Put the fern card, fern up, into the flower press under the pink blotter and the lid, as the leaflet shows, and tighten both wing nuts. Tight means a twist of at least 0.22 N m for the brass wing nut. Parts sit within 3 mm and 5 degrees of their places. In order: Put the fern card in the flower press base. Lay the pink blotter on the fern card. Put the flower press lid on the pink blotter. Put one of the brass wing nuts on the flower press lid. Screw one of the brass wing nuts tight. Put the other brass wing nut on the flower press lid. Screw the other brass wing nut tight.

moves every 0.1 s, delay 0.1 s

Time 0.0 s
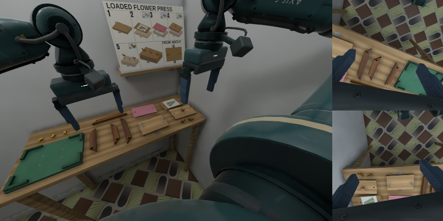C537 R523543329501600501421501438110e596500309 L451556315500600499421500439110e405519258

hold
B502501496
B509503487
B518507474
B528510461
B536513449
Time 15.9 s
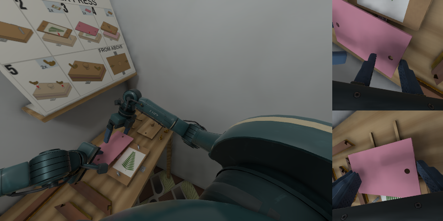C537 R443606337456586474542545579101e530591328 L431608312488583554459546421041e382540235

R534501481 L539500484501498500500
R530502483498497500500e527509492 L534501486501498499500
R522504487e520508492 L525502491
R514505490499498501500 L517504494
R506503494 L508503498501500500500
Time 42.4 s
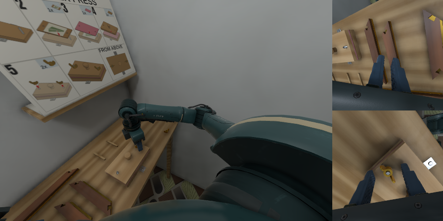C537 R467617334501600499556499417050e538575340 L421599262539588528428547449014e378535176

R499500501501489501500
R499500501501476501500
R499499500500465501500
R499499500500458500500
R500500500500454500500
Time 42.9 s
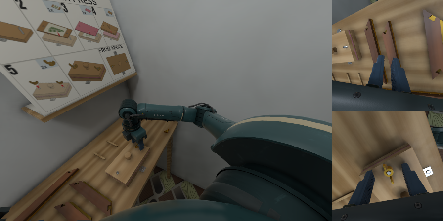C537 R466617334500600500579500439050e539573341 L421599262539588528428547449014e378535176

R500500500500454500500
R500500500500453500500
R500500500500453500500
R500500500500453500500
R500500500500454500500
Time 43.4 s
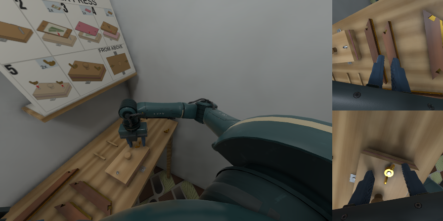C537 R466617334500600500598500519050e539569343 L421599262539588528428547449014e378535176

R500500500500454500500
R500500500500453500500
R500500500500454500500
R500500500500454500500
R500500500500453500500
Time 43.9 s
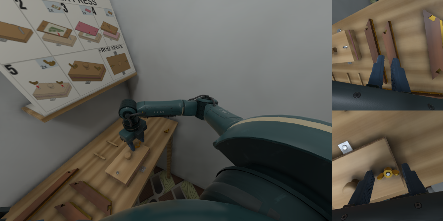C537 R466617334500600500550500587050e539566344 L421599262539588528428547449014e378535176

R501500500500453500500
R500500500500454500500
R500500500500454500500
R500500500500459500500
R500500500500465500500
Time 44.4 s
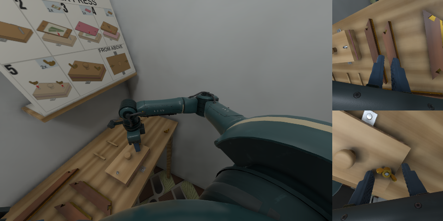C537 R466617334500600500467500594050e539562345 L421599262539588528428547449014e378535176

R500500500500478500500
R500500500500491500500
hold
R500500500500500500460
R500500500500501500460
